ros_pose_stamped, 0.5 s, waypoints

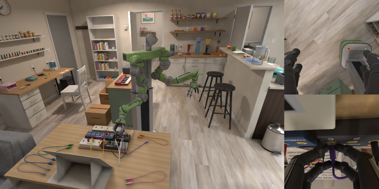R 281 -587 856, 54 -65 -53, 77 64 -1, 9, tips 18 -11 145, 18 14 146, -18 5 140, -18 -6 140. L 363 385 980, 0 0 -100, 0 -100 0, 126, tips 18 74 147, 18 -74 147, -18 -74 147, -18 74 147. Base. Camera 1329 -1071 1775, -73 54 -43, 61 79 -4
right_pose: {position: {x: 0.2814, y: -0.5871, z: 0.8560}, orientation: {x: 0.367, y: 0.794, z: -0.209, w: 0.437}}
right_gripper: {position: 0.0094}
right_thumb: {thumb_x: 0.0180, thumb_y: -0.0113, thumb_z: 0.1453}
right_index: {index_x: 0.0184, index_y: 0.0141, index_z: 0.1461}
right_middle: {middle_x: -0.0184, middle_y: 0.0054, middle_z: 0.1400}
right_ring: {ring_x: -0.0184, ring_y: -0.0056, ring_z: 0.1401}
left_pose: {position: {x: 0.3626, y: 0.3850, z: 0.9800}, orientation: {x: -1.000, y: 0.000, z: 0.001, w: 0.000}}
left_gripper: {position: 0.1261}
left_thumb: {thumb_x: 0.0184, thumb_y: 0.0740, thumb_z: 0.1466}
left_index: {index_x: 0.0184, index_y: -0.0741, index_z: 0.1465}
left_middle: {middle_x: -0.0184, middle_y: -0.0741, middle_z: 0.1465}
left_ring: {ring_x: -0.0184, ring_y: 0.0741, ring_z: 0.1465}
base: {forward: 0.0000, left: 0.0000, turn_left: 0.000}

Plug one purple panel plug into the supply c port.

right_pose: {position: {x: 0.2817, y: -0.5872, z: 0.8567}, orientation: {x: 0.367, y: 0.793, z: -0.209, w: 0.438}}
right_gripper: {position: 0.0000}
right_thumb: {thumb_x: 0.0201, thumb_y: 0.0041, thumb_z: 0.1446}
right_index: {index_x: 0.0184, index_y: -0.0034, index_z: 0.1438}
right_middle: {middle_x: -0.0184, middle_y: -0.0059, middle_z: 0.1348}
right_ring: {ring_x: -0.0184, ring_y: 0.0046, ring_z: 0.1346}
left_pose: {position: {x: 0.3625, y: 0.3852, z: 0.9800}, orientation: {x: -1.000, y: 0.000, z: 0.001, w: 0.000}}
